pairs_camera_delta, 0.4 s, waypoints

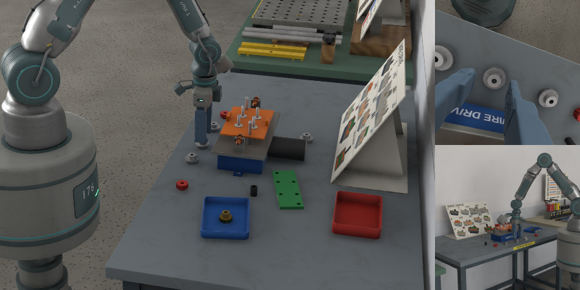R -35 -42 2021, -1 85 53, 17 -52 84, 49. Base. Camera 941, 2 -89 -46

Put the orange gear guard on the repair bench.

position x=+20 y=-71 z=-53 rotation rx=-0.5 ry=-25.3 rz=-13.6 grip=-31 | base forward=+0 left=+0 turn_left=+0.0
